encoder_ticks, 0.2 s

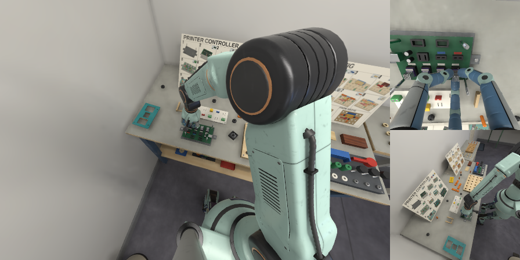R joints -42 35 102 -6 36 -15, 366 345 46, 1 3 -100, 47 88 3, 10, tips 0 -12 146, 12 8 146, -11 7 146. Torso joints 288. Base. Camera 32 227 669, 44 13 -89, 28 -96 0
1575,2444,3211,1975,2460,1873,10,0,-12,146,12,8,146,-11,7,146,288,0,0,2048

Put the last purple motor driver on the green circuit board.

1575,2447,3207,1975,2460,1872,0,0,-2,141,-2,-2,137,1,1,140,288,0,0,2048
